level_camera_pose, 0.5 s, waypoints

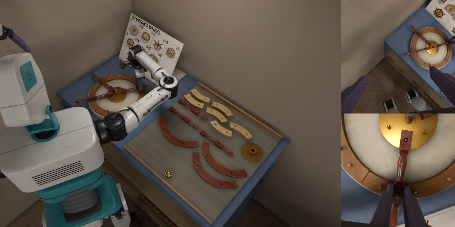R -169 1250 1135, 0 100 0, -29 0 96, 19. L -627 781 882, 12 93 35, 97 -19 16, 128. Base. Camera 1311, 0 80 60, 100 0 0
R458812534500600500471500596019 L343695471512593535597481516128 B500500500

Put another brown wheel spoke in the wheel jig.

R458810534500600500471500596030
